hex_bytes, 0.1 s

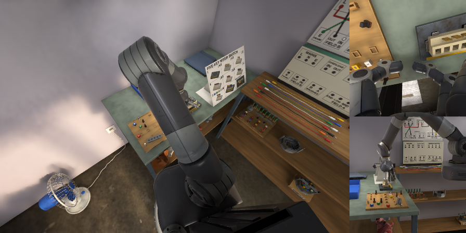R 37 764 577, 7 100 -5, 92 -5 38, 18, tips 0 -22 158, 30 124 157, 0 20 161, -30 121 161. Camera 830, 0 82 57, 100 0 0

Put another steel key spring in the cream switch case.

7877228238118388FCE10800800800800800800800800800800800800
